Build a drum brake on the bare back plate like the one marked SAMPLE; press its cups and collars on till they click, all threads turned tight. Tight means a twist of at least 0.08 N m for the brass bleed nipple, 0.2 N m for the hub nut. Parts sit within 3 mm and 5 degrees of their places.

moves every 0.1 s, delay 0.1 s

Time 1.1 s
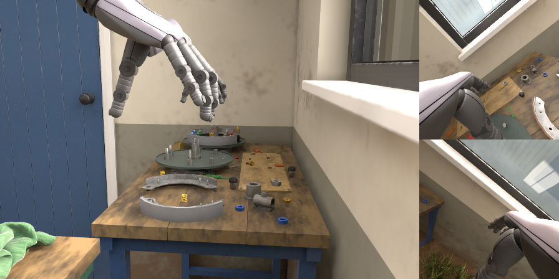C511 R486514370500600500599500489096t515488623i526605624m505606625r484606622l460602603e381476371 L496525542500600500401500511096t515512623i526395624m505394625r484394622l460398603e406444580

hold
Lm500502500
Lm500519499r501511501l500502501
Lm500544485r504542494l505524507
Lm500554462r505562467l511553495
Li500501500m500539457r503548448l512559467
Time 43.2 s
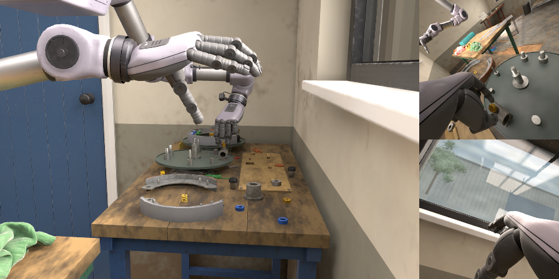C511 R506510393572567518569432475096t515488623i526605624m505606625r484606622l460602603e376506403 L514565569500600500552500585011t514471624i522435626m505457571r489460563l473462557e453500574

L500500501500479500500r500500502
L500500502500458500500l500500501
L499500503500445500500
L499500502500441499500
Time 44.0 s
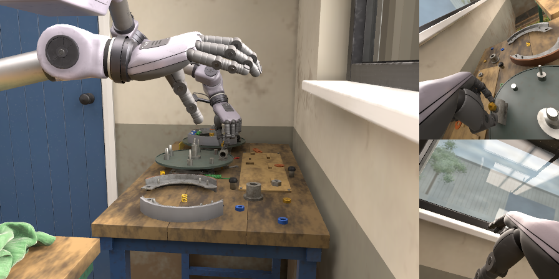C511 R506510393572567519569432475096t515488623i526605624m505606625r484606622l460602603e376506403 L513565570499600501440498580011t514472624i522434626m505457574r489460566l473463560e431481593

L500499499500458498500
L499499498500459499500
L499500498500457499500
L499500499500455499500
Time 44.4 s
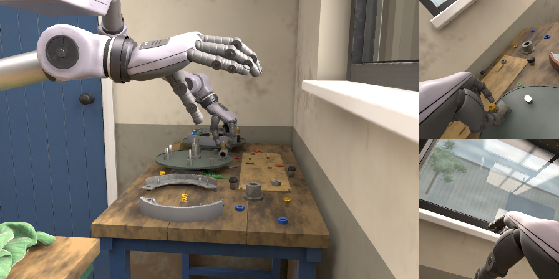C511 R506510393572567518569432475096t515488623i526605624m505606625r484606622l460602603e376506403 L513565570499600500403499525011t514472624i522434626m505457574r489460566l473463560e416485588

L499500500501449499500
L500499500501444499500
L500500499501440499500
L500500498501441499500
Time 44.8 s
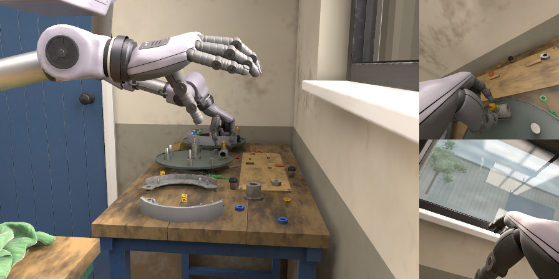C511 R506510393572567518569432475096t515488623i526605624m505606625r484606622l460602603e376506403 L512565570500600499413499452011t514472624i522434626m505457574r489460566l473463560e410502567

L499500498501440500500
L499499498501440501500
L500499498501440501500
L501499498501442501500
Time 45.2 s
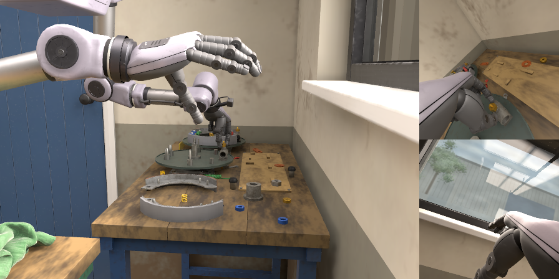C511 R506510393572567518569432475096t515488623i526605624m505606625r484606622l460602603e376506403 L512565570501600499478499403011t514472624i522434626m505457574r489460566l473463560e424516545

L501500498501440501500
L501499498501445501500
L501498499501466501500
hold
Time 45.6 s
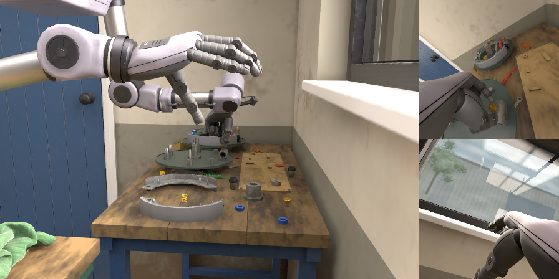C511 R507510393572567518569432475096t515488623i526605624m505606625r484606622l460602603e376506403 L513564569501600500546499411011t514472624i522434626m505457574r489460566l473463560e442518539

L498501500500498501500
L499501499500499501500
hold
hold
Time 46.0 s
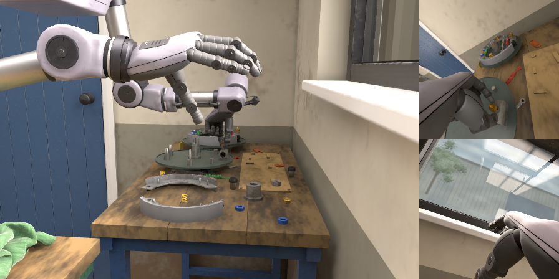C511 R506510393572567518569432475096t515488623i526605624m505606625r484606622l460602603e376506403 L512565569500600500548500412011t514472624i522434626m505457574r489460566l473463560e443518538

L501499500t501499501i500503500
Lt501496501i500505500
Li499506500
L500500500500504500500t500494500i499506500
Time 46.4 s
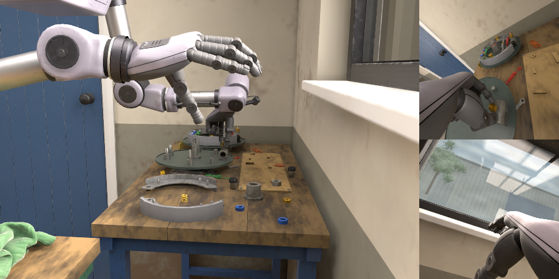C511 R506510393572567518569432475096t515488623i526605624m505606625r484606622l460602603e376506403 L512564569500600500548500412006t515469625i522439626m505457574r489460566l473463560e443518538

L500500501500521500500t500494500i500501500
L500501501500540500500t500494499
L499501501500551500500i499508498
L499500502500554500500t501490496i499516495m500500498r500500498l500499498
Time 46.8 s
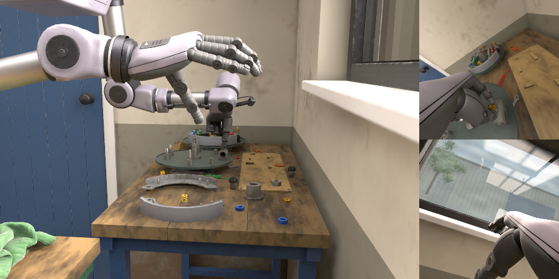C511 R506510393572567518569432475096t515488623i526605624m505606625r484606622l460602603e376506403 L513564569499600500503500400002t515465625i522439626m505457574r489460566l473463560e432518540

L499500502500554499500t501484493i498522491m500500497r500500497l500500497
L500500502500554499500t502481493m500500497r500500497
L500500501500555499500t504480493m500500497r500500497l500500498
L501500501499554500500m500500497r500500497l500500498
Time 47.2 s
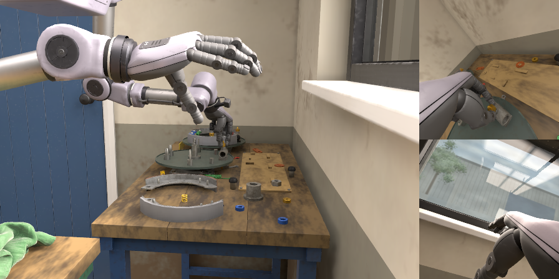C511 R506510393572567518569432476096t515488623i526605624m505606625r484606622l460602603e376506403 L513565570500600501433500426000t512465624i521443625m505457570r489460562l473463556e414510555

L500500501499553500500m500500497r500500497l500500498
L501500502499554500500
L501500501499554500500t506481493m500500497r500499497l500499498
L501500502499554500500
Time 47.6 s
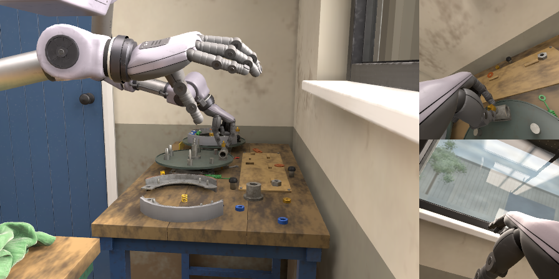C511 R506510393572567519569432475096t515488623i526605624m505606625r484606622l460602603e376506403 L513565570499600501400499493001t513465624i521443625m505457567r489460559l473462554e411494579

L501499502499548499500m500500497r500499498l500499498
L501500501499543500500
L502500501499542500500m500499498r500499499l500499498
L502500501500542501500
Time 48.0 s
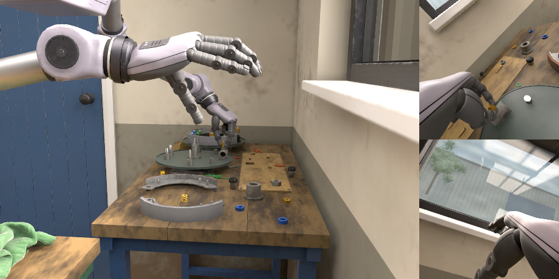C511 R506510393572567518569432475096t515488623i526605624m505606625r484606622l460602603e376506403 L513565570500600501412499548001t514465624i521443625m505457564r488459557l473461552e419482591

L502500501500541500500
L502500500499545500500
L502500500499551501500
L502499499499553501500
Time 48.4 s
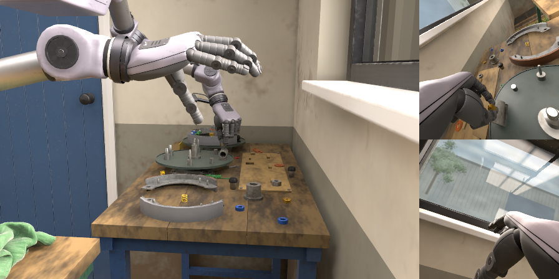C511 R506510393572567518569432475096t515488623i526605624m505606625r484606622l460602603e376506403 L514565570501600501466499594001t514465624i521442626m505456563r488458556l472461551e434484591

L501500498499554501500
L501500498500554501500
L501500498500553501500
L501500498500537501500
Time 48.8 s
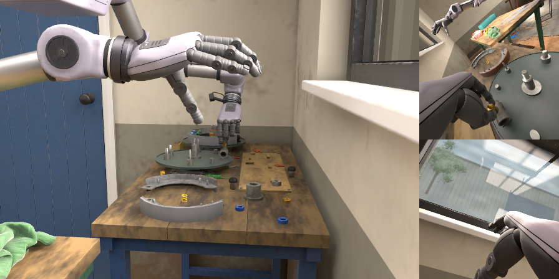C511 R506510393572567518569432475096t515488623i526605624m505606625r484606622l460602603e376506403 L514565569501600500539500592001t514465624i521442626m505456563r488458556l472461551e450497577

hold
L500500499
hold
hold
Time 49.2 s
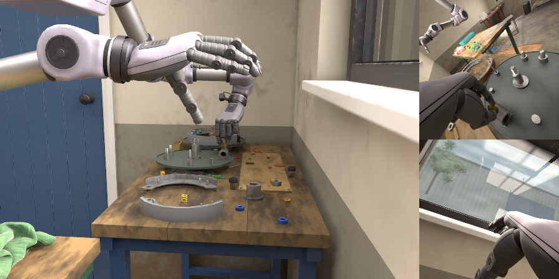C511 R506510393572567518569432475096t515488623i526605624m505606625r484606622l460602603e376506403 L514565569500600500552500585001t514465624i521442626m505456563r488458556l472461551e453500574

hold
hold
Lt504484495i499516494r500499499l500499500
Lt501494498i499506498r500499500
Lt500501500i500499500r500501500l500501500
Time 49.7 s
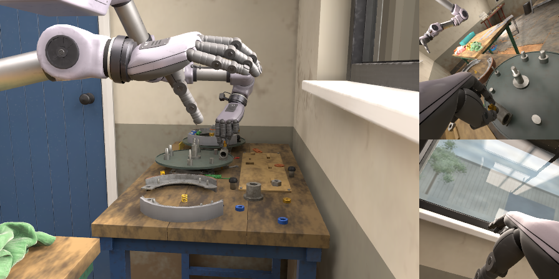C511 R506510393572567518569432475096t515488623i526605624m505606625r484606622l460602603e376506403 L514564569500600500552500585002t514466624i521442626m505456563r488457556l472460551e453500574

Lr500501501l500501500
Li500499500
Lt500500499i500499500
Lt500502500i500498500
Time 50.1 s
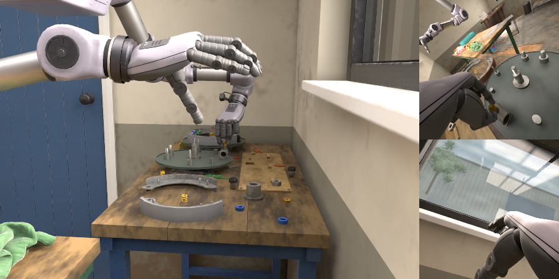C511 R506510393572567518569432475096t515488623i526605624m505606625r484606622l460602603e376506403 L514565569500600500552500585005t514467624i522440626m505456563r488458557l472461551e453500574

Lt500505500i500494500m500501503r500501502l500501502
Lm500500506r500501505l500501504
Li500497500m500501507r500501505l500502505
Lt501501500m500500506r500501506l500501505
